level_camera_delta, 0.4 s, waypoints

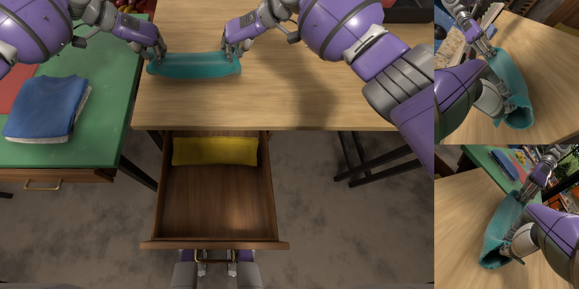R 48 415 473, -10 97 20, -99 -10 -5, 0, tips 13 38 125, 18 54 126, 3 51 126, -13 47 122. L -183 415 466, 10 97 21, -100 10 0, 3, tips 14 -35 124, 20 -54 127, 4 -54 126, -12 -48 122. Base. Head 0 66. Camera 1285, 0 91 41, 100 0 0

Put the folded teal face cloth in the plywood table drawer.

R500490491500501494500t504526490i502484493m501492496r500501500 L501490491499499505497t503479492i499516493m501507496r500500500 B500500500
